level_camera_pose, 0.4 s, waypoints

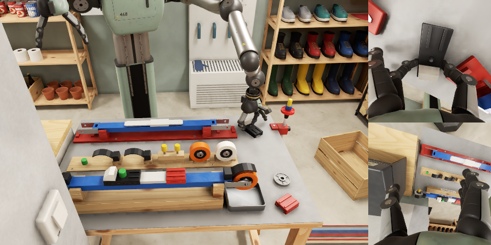R -415 318 915, 0 100 0, 94 0 33, 126, tips 0 -75 145, 23 74 147, 0 74 147, -23 74 147. L 278 750 1000, 0 100 0, -79 0 -62, 41, tips 0 30 144, 23 -94 136, 0 -28 146, -23 -94 136. Base. Camera 768, -1 59 81, 100 2 0
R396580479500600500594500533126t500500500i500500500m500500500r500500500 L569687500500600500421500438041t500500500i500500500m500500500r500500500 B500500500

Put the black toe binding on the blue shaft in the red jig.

R396579479500600500594500533126 L569680500500600500421500438026t500469488i500512507m500544479r500512507
